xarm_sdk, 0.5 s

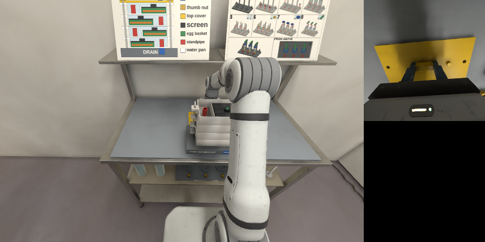R 627 10 32, 0 0 -100, 1 -100 0, 45. Base. Head 1 43. Camera 7 152 572, 73 2 -68, 2 -100 0
arm.set_servo_cartesian([627.3, 10.0, 32.5, -179.8, 0.2, 0.6])
arm.set_gripper_position(346)
base.move(0.0, 0.0, 0.0)
head.move(1.4, 43.1)

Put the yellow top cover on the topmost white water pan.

arm.set_servo_cartesian([635.8, 26.7, 54.1, -179.7, -2.4, 1.1])
arm.set_gripper_position(268)
